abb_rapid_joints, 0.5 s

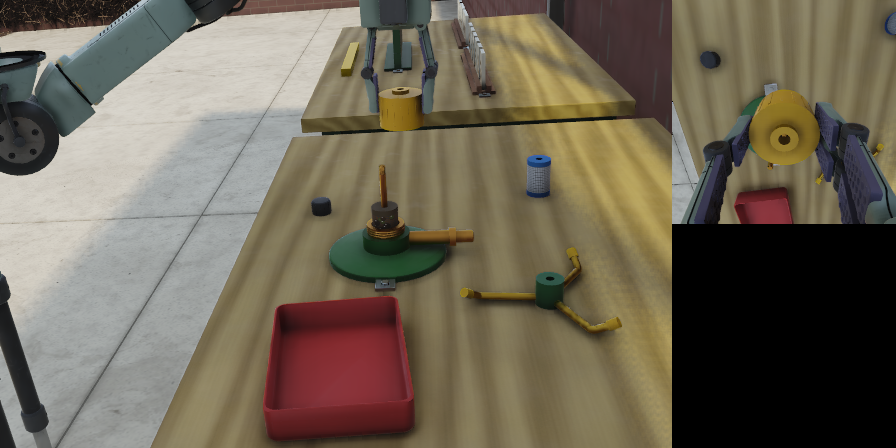R joints -6 119 86 67 64 104 -127, 714 -305 182, 0 -1 -100, 88 -48 0, 55. Torso joints 547. Base. Camera 339 -1166 431, 28 87 -41, 94 -34 -8
MoveAbsJ [-5.7,119.1,85.8,66.6,64.0,104.2,-126.7], vmax, fine, tool0;
g_MoveTo 55.2;
Set_torso [547.1];
Set_base [0.0,0.0,0.0];

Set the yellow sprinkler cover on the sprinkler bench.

MoveAbsJ [-11.9,112.5,84.5,70.4,70.3,102.2,-101.5], vmax, fine, tool0;
g_MoveTo 44.4;
